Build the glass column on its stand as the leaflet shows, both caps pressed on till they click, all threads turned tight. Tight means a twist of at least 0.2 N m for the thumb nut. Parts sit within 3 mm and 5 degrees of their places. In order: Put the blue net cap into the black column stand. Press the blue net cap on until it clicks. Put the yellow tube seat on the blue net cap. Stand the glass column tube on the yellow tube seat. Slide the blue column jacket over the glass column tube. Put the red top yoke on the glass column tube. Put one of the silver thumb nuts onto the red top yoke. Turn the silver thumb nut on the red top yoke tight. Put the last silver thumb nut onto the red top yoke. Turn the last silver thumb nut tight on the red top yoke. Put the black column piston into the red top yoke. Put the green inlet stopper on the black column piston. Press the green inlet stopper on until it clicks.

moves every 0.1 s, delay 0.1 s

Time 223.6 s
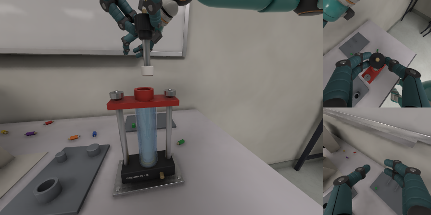C521 R475488364434554552562500578031t500476645i512524647m488524646e587461328 L493481309541577550577500436028t500524645i512480647m488478647e415435228 E458521

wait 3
L497508497499500501500
L495516494498500502500
L496517495
L498513498
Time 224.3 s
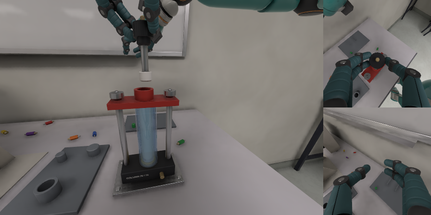C521 R475488364434554552562500578031t500476645i512524647m488524646e587461328 L492485307540578548577500436028t500524645i512480647m488478647e414437227 E458521

L500512500
L501513500
L500515500e501503502
L500517500
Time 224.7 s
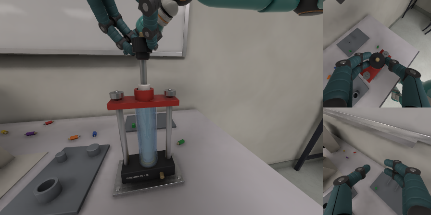C521 R475488364434554552562500578031t500476645i512524647m488524646e587461328 L492490307539578548577500436028t500524645i512480647m488478647e414439228 E458521

L500515500
L500514500
L500513500
L500516499
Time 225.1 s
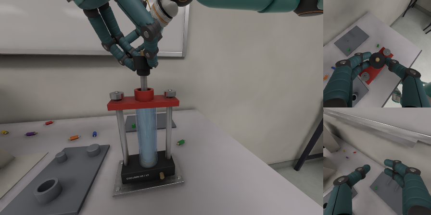C521 R475488364434554552562500578031t500476645i512524647m488524646e587461328 L492498307539578548577500436028t500524645i512480647m488478647e414442229 E458521

L500518499
L500517500
L500514500
L500510500
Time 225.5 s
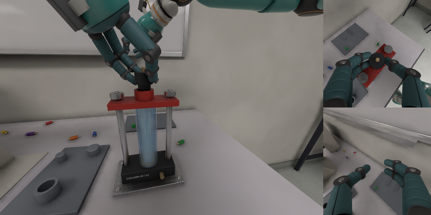C521 R475488364434554552562500578031t500476645i512524647m488524646e587461328 L492504307539578548577500436028t500524645i512480647m488478647e413445230 E458521

L500505500
L500503500
hold
hold
Lt500487496i500510497m500510497
